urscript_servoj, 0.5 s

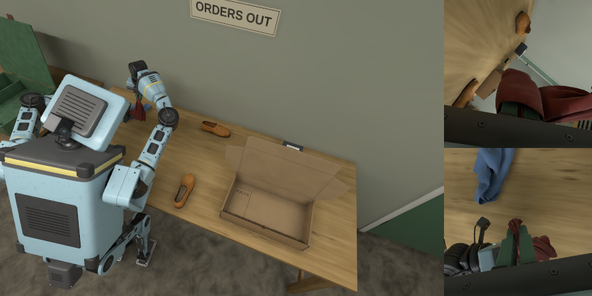R joints 135 14 -75 64 101 -99 48, 604 -44 241, 3 24 -97, 11 -96 -24, 6. L joints 130 31 -106 101 -2 14 -152, 535 -73 169, 11 -96 -24, 44 -17 88, 4. Torso joints 320. Base. Camera -269 -641 1071, 60 6 -79, 19 -98 6
servoj([2.3592, 0.2371, -1.3110, 1.1113, 1.7587, -1.7252, 0.8346]) # right
rq_move(241) # right
servoj([2.2771, 0.5381, -1.8439, 1.7687, -0.0411, 0.2438, -2.6544]) # left
rq_move(246) # left
set_torso([0.320])
set_base([0.000, 0.000, 0.0000])

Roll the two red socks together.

servoj([2.3403, 0.2588, -1.2925, 1.1434, 1.7750, -1.7114, 0.8335]) # right
rq_move(250) # right
servoj([2.2743, 0.5424, -1.8105, 1.7818, -0.3338, 0.2288, -2.6678]) # left
rq_move(254) # left
set_torso([0.323])
